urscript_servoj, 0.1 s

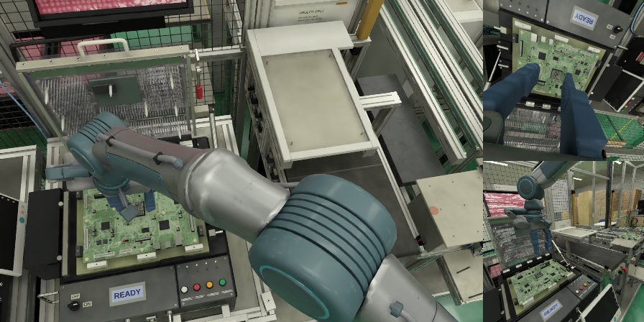R joints -42 60 61 2 55 41, 568 502 1083, 3 7 -100, 0 100 7, 41. Torso joints 395. Camera 219 367 1841, 47 -14 -87, -19 -98 5
servoj([-0.7400, 1.0464, 1.0589, 0.0372, 0.9632, 0.7176])
rq_move(138)
set_torso([0.395])

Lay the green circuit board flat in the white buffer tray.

servoj([-0.7203, 1.1816, 0.9172, 0.0531, 0.9378, 0.6887])
